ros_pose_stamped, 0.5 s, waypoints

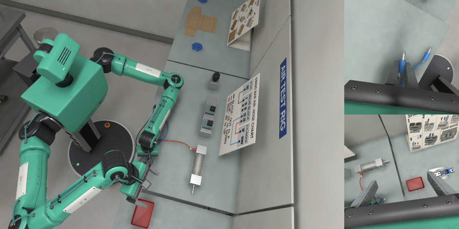R 640 -230 1322, 53 7 -85, 13 -99 0, 110. L 514 -44 931, 10 -18 -98, -87 -49 0, 14. Base. Camera 720 -339 2177, -16 44 -89, 88 46 7
right_pose: {position: {x: 0.6404, y: -0.2296, z: 1.3221}, orientation: {x: -0.959, y: -0.062, z: -0.276, w: 0.018}}
right_gripper: {position: 0.1100}
left_pose: {position: {x: 0.5143, y: -0.0441, z: 0.9308}, orientation: {x: 0.858, y: -0.504, z: 0.088, w: 0.052}}
left_gripper: {position: 0.0137}
base: {forward: 0.0000, left: 0.0000, turn_left: 0.000}

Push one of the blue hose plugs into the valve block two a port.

right_pose: {position: {x: 0.6403, y: -0.2285, z: 1.3224}, orientation: {x: -0.959, y: -0.062, z: -0.276, w: 0.017}}
left_pose: {position: {x: 0.5589, y: 0.1211, z: 0.9315}, orientation: {x: 0.962, y: -0.244, z: 0.116, w: 0.027}}
left_gripper: {position: 0.0004}
base: {forward: -0.0002, left: 0.0000, turn_left: 0.000}
